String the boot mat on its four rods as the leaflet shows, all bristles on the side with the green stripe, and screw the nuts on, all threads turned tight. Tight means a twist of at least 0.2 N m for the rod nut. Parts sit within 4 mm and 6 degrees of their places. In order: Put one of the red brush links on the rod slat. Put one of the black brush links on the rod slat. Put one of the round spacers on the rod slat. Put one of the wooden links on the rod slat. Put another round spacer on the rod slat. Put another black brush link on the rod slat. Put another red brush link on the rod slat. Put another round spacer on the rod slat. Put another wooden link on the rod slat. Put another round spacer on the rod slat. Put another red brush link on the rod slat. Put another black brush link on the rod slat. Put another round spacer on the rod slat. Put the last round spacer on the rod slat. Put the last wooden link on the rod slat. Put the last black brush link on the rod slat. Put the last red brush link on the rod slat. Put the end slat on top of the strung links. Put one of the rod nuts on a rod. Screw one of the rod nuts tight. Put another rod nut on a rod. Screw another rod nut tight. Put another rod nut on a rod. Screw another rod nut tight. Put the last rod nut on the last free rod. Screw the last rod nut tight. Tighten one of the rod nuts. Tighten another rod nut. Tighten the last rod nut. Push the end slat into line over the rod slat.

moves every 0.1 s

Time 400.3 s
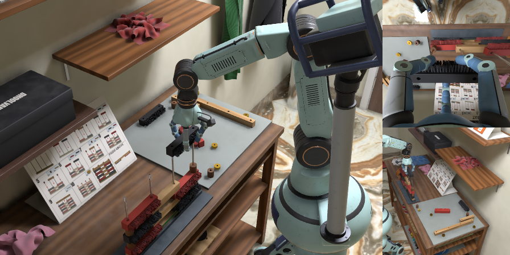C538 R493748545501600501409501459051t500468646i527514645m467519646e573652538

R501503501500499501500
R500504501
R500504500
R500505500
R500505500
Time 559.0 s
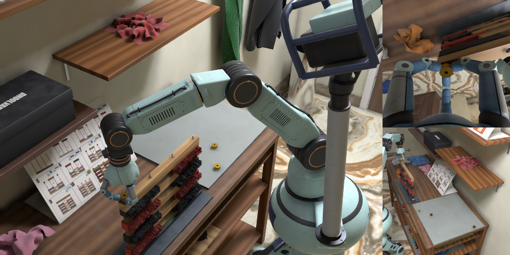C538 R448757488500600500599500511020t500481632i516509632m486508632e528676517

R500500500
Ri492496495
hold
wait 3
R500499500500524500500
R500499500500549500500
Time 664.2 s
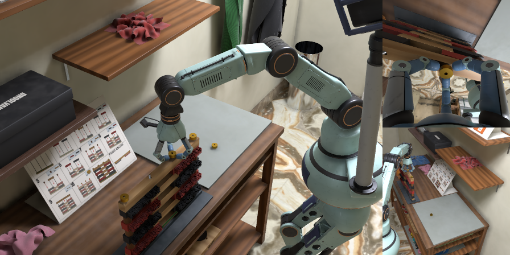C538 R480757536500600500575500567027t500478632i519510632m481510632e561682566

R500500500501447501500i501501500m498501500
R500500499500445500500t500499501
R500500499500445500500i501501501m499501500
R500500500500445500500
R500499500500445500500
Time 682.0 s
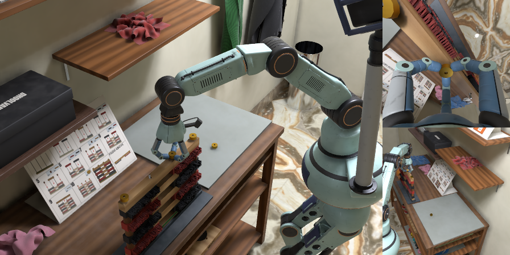C538 R480757535500600500471500404020t500481632i516509632m485509632e561682565

R500499500499555500500
R500500500499555500500
R500500500500554499500
R501500500500555499500
R500500500500555500500
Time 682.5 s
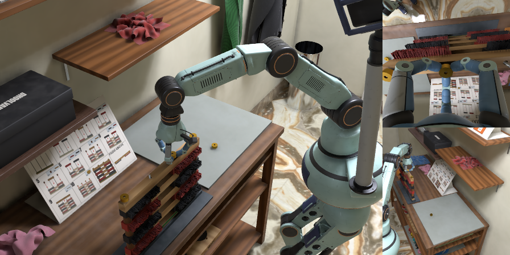C538 R480757536500600500403500477020t500481632i516508632m485508632e561682565

R500499500500555500500i493497496m505495496
R500500499499555500500
R500500499499555500500
R500500500500555500500
R500500500500554499500
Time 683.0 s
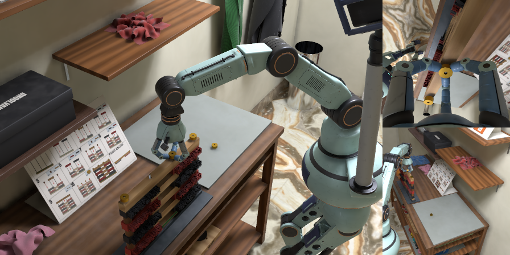C538 R480757536500600500432499573020t500481632i515509632m484508632e561682565

R500500499500555499500
R500500499500555500500
R500500499500555500500
R499500499500555500500
R499500499500555500500t500503498i496497497m504496497
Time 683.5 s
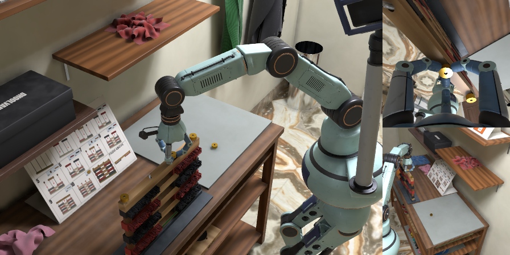C538 R480757536500600500529500596020t500481632i515509632m484508632e561683565

R499500499500554500500t500501499i499499499m502498499
R499500499500550500500t500499500i501500500m499500500
R499500499500531500500t500496500i502501500m497501500
R499500500500507500500t500495500i503502500m496501500
R500500500500478500500t500497500
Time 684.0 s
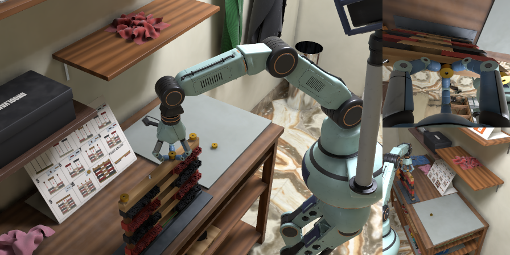C538 R480757535500600500583500556025t500479632i517510632m482510632e561683565

R500500500500456500500
R500500500500446500500m499501500
R500500500500444500500t500499501i501500500m499502500
R500500500500444501500i501500500
R500500500500444501500
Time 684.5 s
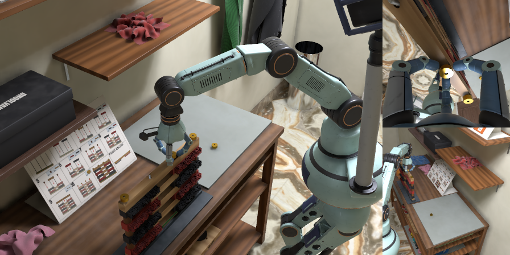C538 R480757535500600500500500600031t500476632i520512632m479511632e561683565

R500500500500445501500
R500500500500444500500
R500500500501444500500
R500500500500445501500
R500500500500445500500
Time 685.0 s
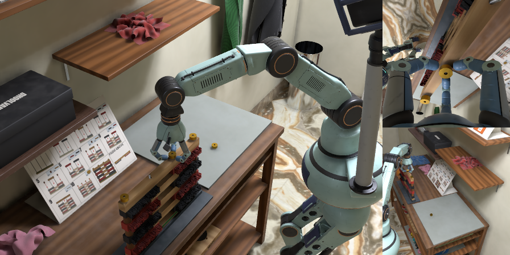C538 R480757535500600500413500550031t500476633i520512632m479512632e561682565

R500500500500444500500
R500500500500444500500
R500500500500445501500
R500500500500445501500
R500500500501445500500
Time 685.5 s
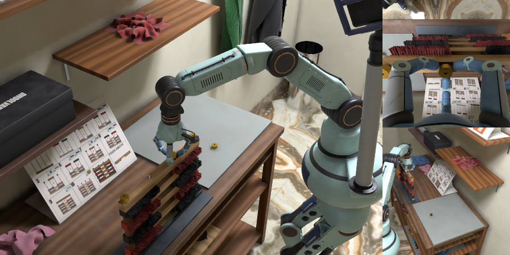C538 R480757535499600500409499458031t500476633i520512632m479512632e561682566

R500500500501444500500
R500500500500444500500
R500500500500445501500
R500500500500444501500
R500500500500444500500
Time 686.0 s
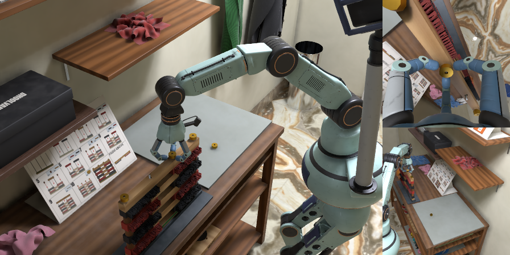C538 R480757535500600500502500400031t500476633i520512632m479512632e561682566

R500500500500444500500
R500500500500445501500
R500500500500445501500t500506500i496498500m504498500
R500500500501445501500
R500500500501448500500i496498500m504498500
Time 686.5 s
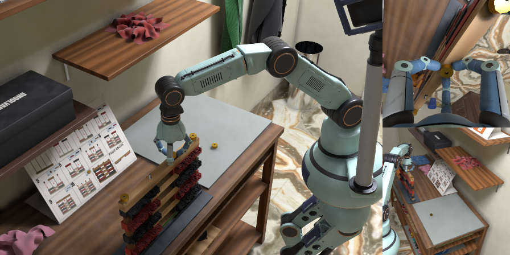C538 R480757535500600500588500453025t500480633i518511632m481511632e561682565

R500500500500468500500t500504500i496497500m504498500
R500500500500489500500t500498500i500499500m504498500
R500500500500498500500t500499499i499499499m501500499
Rt500502497i497497497m503498497
Rt500504497i494496496m505497496
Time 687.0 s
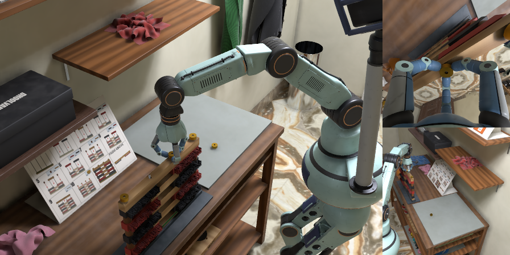C538 R480757535501600500598499480023t500480633i517510633m484509633e561683565

R500500501500504500500t500504498
R500500500500524500500t500508496i489493493m511494493
R500499500500546500500t500512493i484491488m516491488
R500499500500556500500t500513492i483490487m516490487
R500499500500556500500t500514491i481489485m518489486
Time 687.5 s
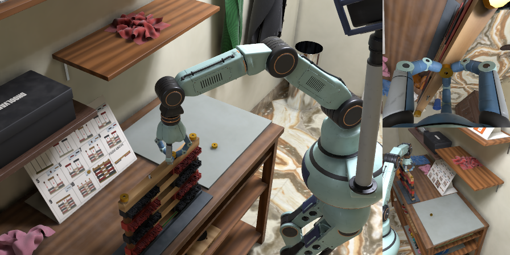C538 R480758535500600500571500430018t500482631i515509631m486509631e561682565

R500499500499557500500t500515490i480488483m519488484
R500499501499557499500t500516489i479487482m520487483
R500499501500557499500
R500499500500556499500
R501499500500556500500
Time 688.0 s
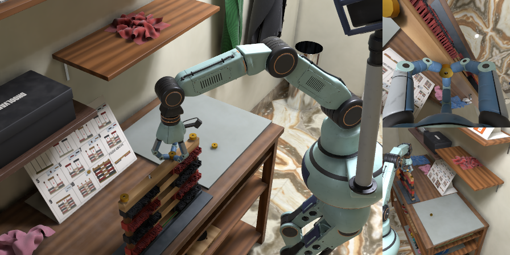C538 R480758535500600500472500404017t500483631i514509631m486509631e561682565

R500499500500557500500
R500499500499558500500
R500499500499554500500
R500499500500543500500
R500499500500533500500
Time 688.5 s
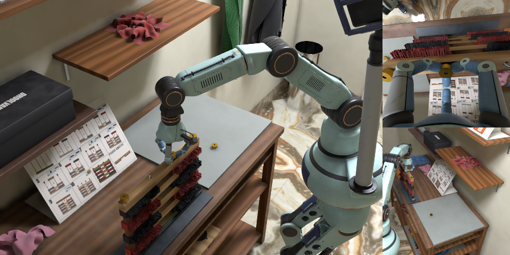C538 R480758536499600500404500472017t500483631i514509631m486509631e561682565

R501499499500529500500t500515490i481488484m517488485
R500499499500527500500t500513492i483489487m515489488
R500499499499526500500t500511493i486491489m513490490
R500499500499527500500t500513492i484490487m515489488
R500499500500527500500t500515490i482488484m517488485
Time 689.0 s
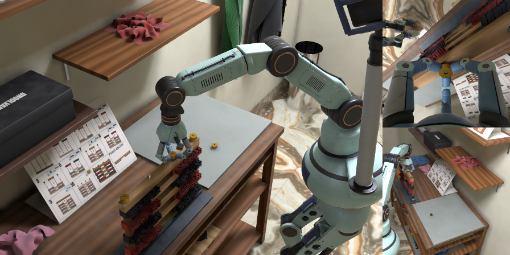C538 R480758536499600500403500525018t500482632i514509631m486508631e561682566

R500499499500526499500i482489485m517489486
R500499499500527500500t500512492i484490488m514490489
R499499499500527500500t500514491i482490486m516488487
R500499499500527500500t500516489i480489483m517487484
R499499499500526500500t500517488i479489482m518486483
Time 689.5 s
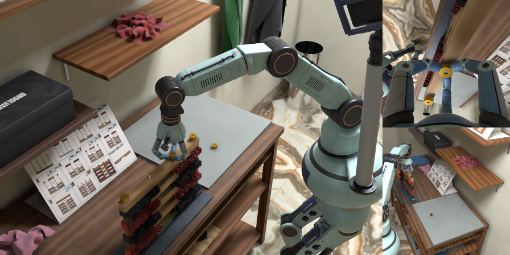C538 R480758536500600500428500569018t500482632i515508632m487510631e561682565

R499499498500520500500i478489482
R499499498500514500500m518485483
R499499498500510500500
R500500500500497500500
Rt500515489i476491481m518486484
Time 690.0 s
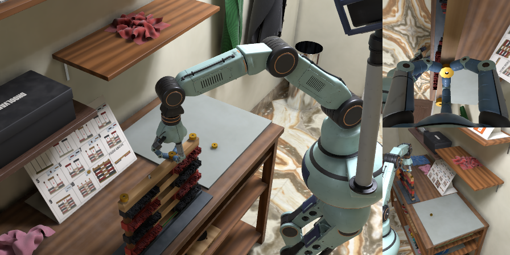C538 R481758536500600500443500582017t500483631i517507632m486508631e561682566

R499500499
hold
hold
R499499499500505500500
R499498498500510500500
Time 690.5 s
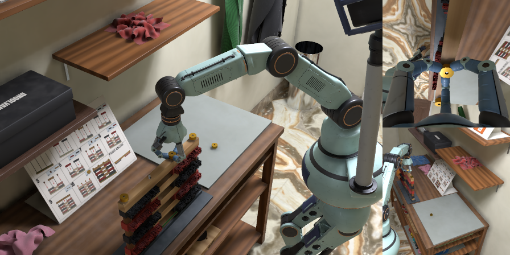C538 R480758536500600500445500583017t500483631i516507632m486506631e561682565

R499498498500512500500
R499498498500512500500
R499498498500512500500i475491480m519489484
R499498498499511500500
R499498498499509500500
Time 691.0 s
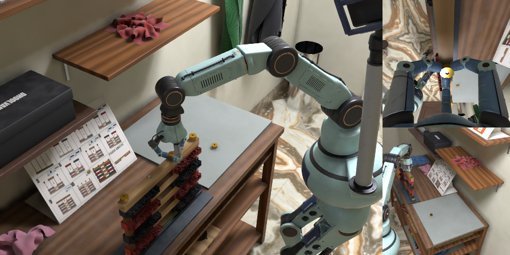C538 R481758536500600500463500593017t500484631i517507632m486508631e561682565

R499498499500506500500
R499498499500505500500i475493480
R499498499500505500500
R499498499500505500500
R499498499500505500500
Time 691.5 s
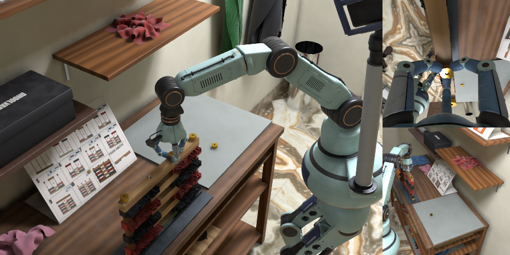C538 R480758535500600500471500596017t500484631i516506631m485510631e561683565

R500498500500507500500
R500498500500510500500t500514490i476495481m520485483
R500498500500512500500
R500498500500512500500
R500498500500512500500t500513491i474497481m519482483
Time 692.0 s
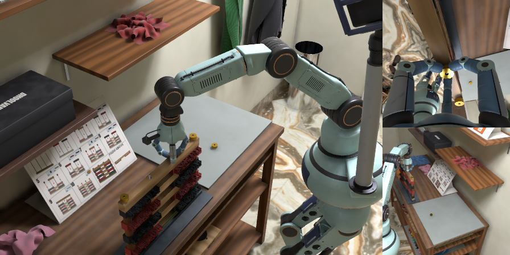C538 R480758535501600500490500600017t500485630i516505631m486512631e561683565

R500498500500512501500
R500498501500512501500
R501498501500512500500i474499481m517480482
R501499500500512500500
R501499500500512500500i474501482m517479482
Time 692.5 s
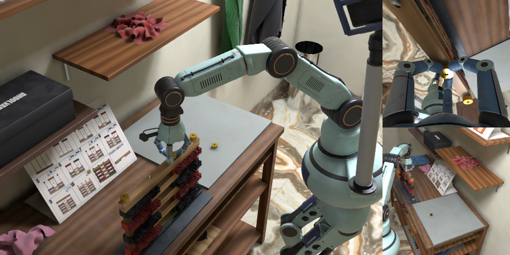C538 R480758535500600500512500599017t500485630i515504631m486513632e561683565

hold
R500499501500503500500
R500500500500500500500i473502482m516477481
hold
hold
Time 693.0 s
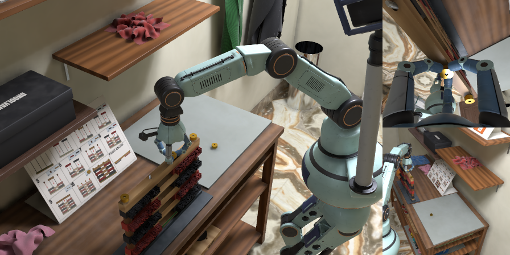C538 R480758535501600500514500599017t500485630i515504631m486513632e561683565

Ri473504482
hold
Rt500509494i479502487m516482485
Rt500503498i493499496m506493496
Rt500499500i501500500m500500501
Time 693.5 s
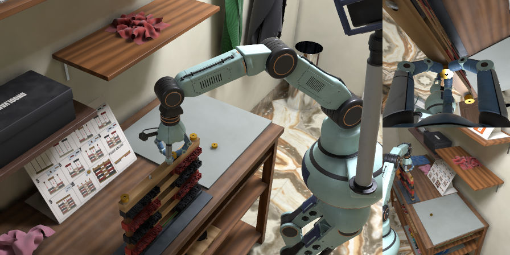C538 R480757535501600500514500599018t500484631i516504631m486513632e561683565

Rt500497500i502501500m498501500
Rt500495500i503503500m496502500
Rt500490501i507508500m491501500
Ri508509501m491501500
Rt500495501i506509501m495499500
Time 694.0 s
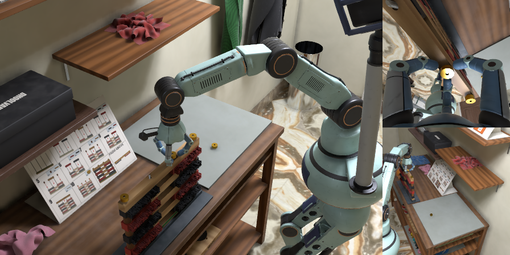C538 R480758535500600500515500599037t500474632i524511632m477515632e561683565

Rt500499501i501504501
Rm500498500
hold
hold
R501493501
R502485503500499500500
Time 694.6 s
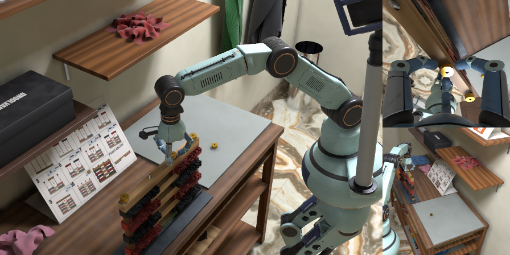C538 R480756535500600500515500599037t500474633i524514633m477513632e561683565

R506477510500496500500
R511472519500493500500t500499500
R518475531500489500500
R524482542500485500500
R527491549500483500500
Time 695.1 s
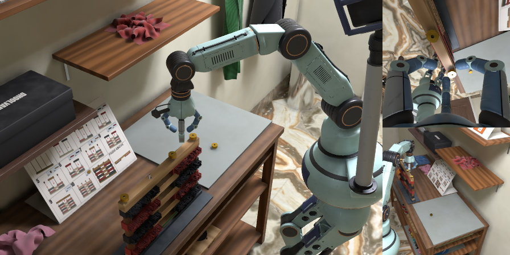C538 R489744551500600500495500600038t500473633i523514633m477513632e571671573

R528499551500482500500
R529506551501482499500
R528511550501482499500
R528515550500482500500
R528518550500482500500
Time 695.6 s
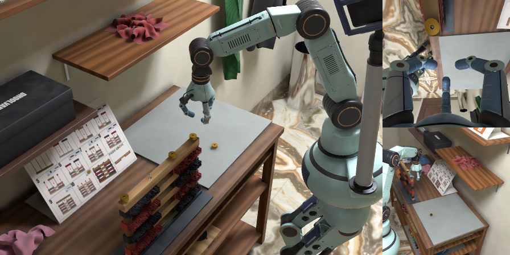C538 R505749580500600499461501592038t500473633i523514633m477513632e587660585

R527520550501481500500
R526522547501482500500
R526524547501482500500
R526525547501482500500
R526526548501482500500
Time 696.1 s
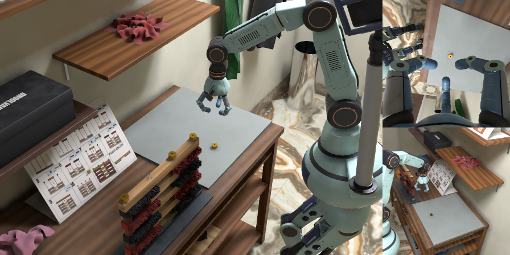C538 R520762606500600499432500573038t500473633i523514633m477513632e595657591

R525527547501481500500
R525527546501481499500
R526529546501482499500
R525529546501482500500
R525529546501482500500
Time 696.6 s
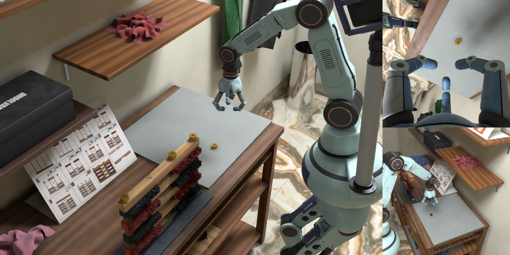C538 R534778632500600499411501545038t500473633i523514633m477513632e593658599

R525529546501482500500
R525529546501481500500
R524529546501481500500
R525529547502481500500
R525528547502482500500
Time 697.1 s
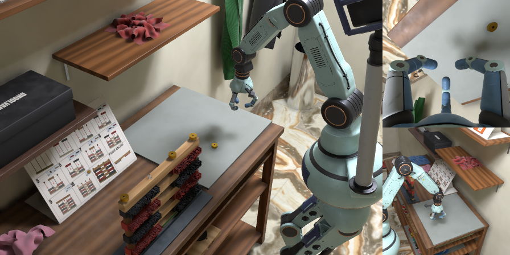C538 R548794657500600499401500511038t500473633i523514633m477513632e588664614

R525527546501482500500
R523524543501484500500
R520520538501486499500
R514514528501489499500
R509509517501493500500
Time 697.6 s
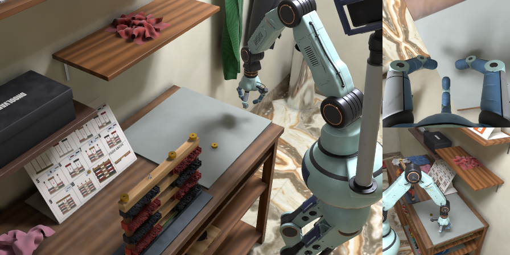C538 R559805677500600499401500485038t500473633i523514633m477513632e586673630

R504504507
hold
R499500500
hold
hold
B501503500
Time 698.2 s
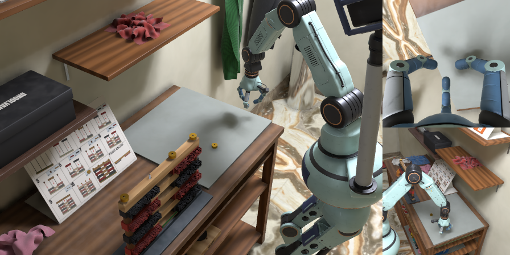C538 R560805678500600500401500484038t500473633i523514633m477513632e586674632

B504507500
B507512500
B510517500
B512522501
B514526501
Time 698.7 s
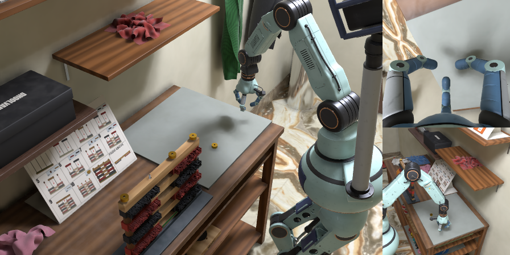C538 R554805672500600500401500484038t500473633i523514633m477513632e581674625

B516530500
B518532500
B519534501
B520536501
B520536500
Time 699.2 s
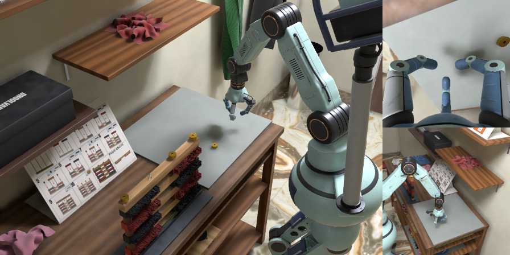C538 R543805657500600500401500484038t500473633i523514633m477513632e569674608

B520536500
B520536501
B519534501
B517531500
R501500501 B515528500
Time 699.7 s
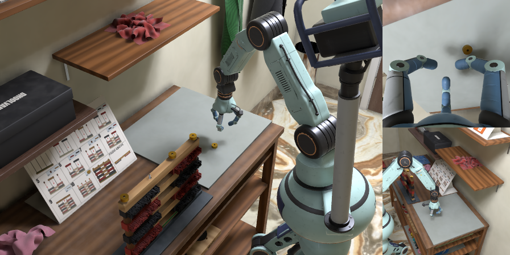C538 R528805637500600500401500484038t500473633i523514633m477513632e556674591

B513524501
B511520501
B509517500
B507512500
B504507500
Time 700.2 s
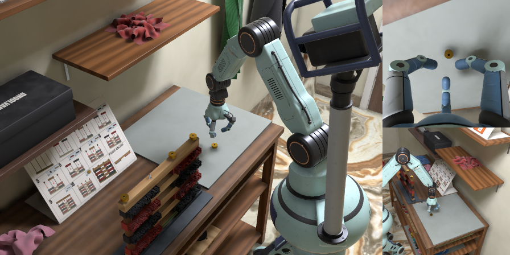C538 R521805627500600500401500484038t500473633i523514633m477513632e548674581

hold
hold
hold
hold
hold
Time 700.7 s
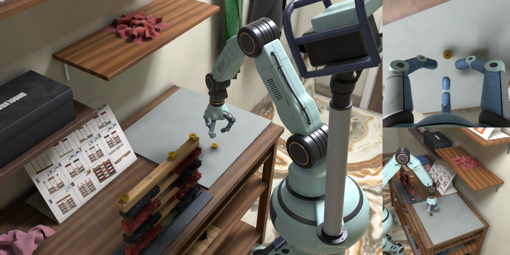C538 R521805627500600500401500484038t500473633i523514633m477513632e548674580

R500502500500494500500
R500506500500487500500
R500510501500476500500
R499514501500466500500
R499516501501463500500
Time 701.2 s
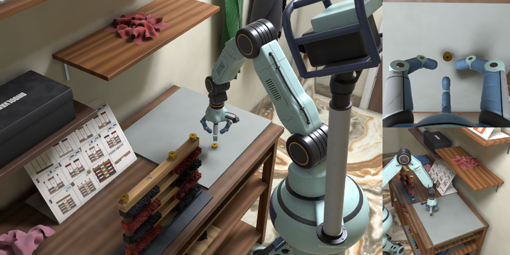C538 R521809627500600500413500451038t500473633i523514633m477513632e547676582

R500516501501463500500
R500512500500472500500
R500507500500483500500
R500503500500492500500
hold
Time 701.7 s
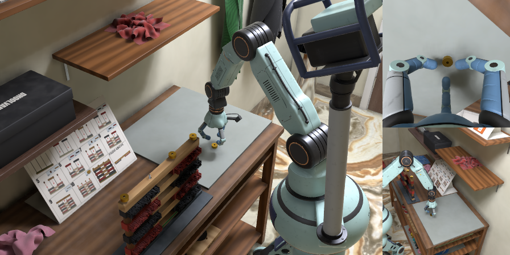C538 R521815627500600500443500418038t500473633i523514633m477513632e545679585

hold
hold
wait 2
R500504500
R499510499
R498517499500499501500
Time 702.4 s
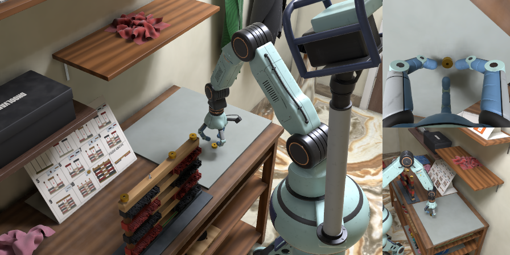C538 R521817627500600500443500418038t500473633i523514633m477513632e544681586

R498520499
R500517499
R500511499
R500505500
hold
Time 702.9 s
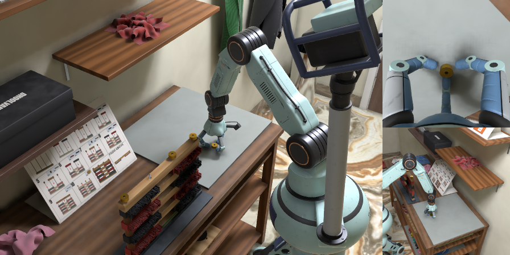C538 R520824626499600500444500417038t500473633i523514633m477513632e541686589

hold
hold
Rt500505500i496497500m504498500
hold
Rt500505500i496498500m504498500
Rt500503500i496498500m504498500
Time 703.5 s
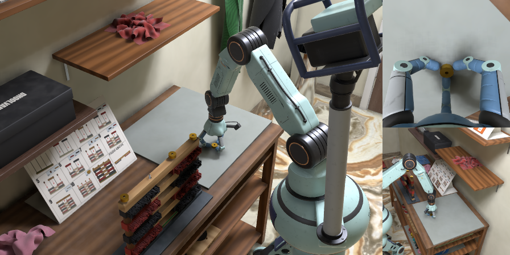C538 R520824626499600500444500417029t500478633i520511633m480511632e541685589

Rt500503500i496498500m504498500
Rt500503500i496498500m504498500
Rt500503500i496497500m504498500
Rt500504500i499500500m501500500
Rt500500499i498499499m502499499
Rt500502497i495497496m505497496
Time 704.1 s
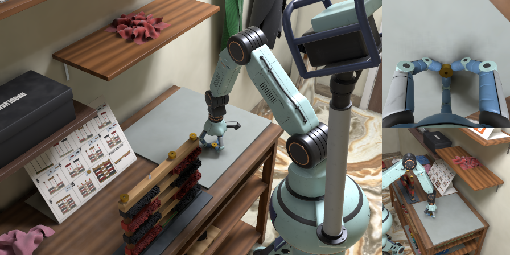C538 R520824626499600500444500417022t500481633i517510633m483510633e541685589

Rt500504496i492495494m508495494
hold
Rm507496496
Rt500504498i493497497
hold
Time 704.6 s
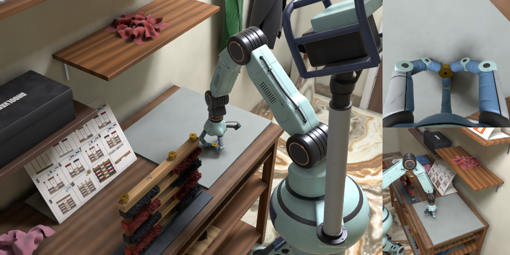C538 R520824626499600500444500417020t500481632i515509632m485509631e541686589

Rm506496497
hold
R500496500
R500490499
R498479496501497500500
